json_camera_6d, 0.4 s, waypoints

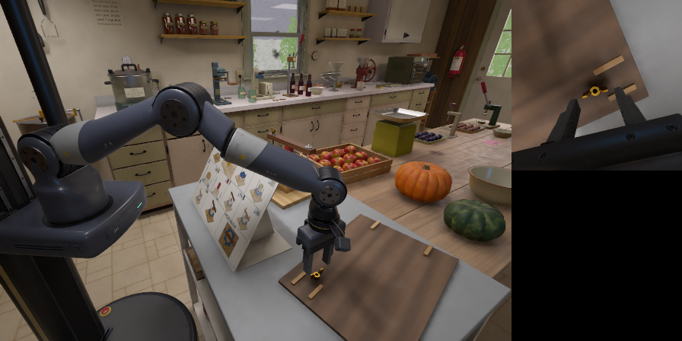R 155 235 614, 1 90 43, -87 22 -44, 53. Base. Camera 541, -1 -90 -43
{"arm": {"position": [0.155, 0.235, 0.614], "rotation": [0.494, 0.372, -0.786, -0.869, 0.221, -0.442], "gripper": 0.053}, "base": [0.000, 0.000, 0.000]}

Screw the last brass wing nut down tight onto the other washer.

{"arm": {"position": [0.158, 0.261, 0.627], "rotation": [0.518, 0.369, -0.771, -0.855, 0.236, -0.462], "gripper": 0.053}, "base": [0.000, 0.000, 0.000]}
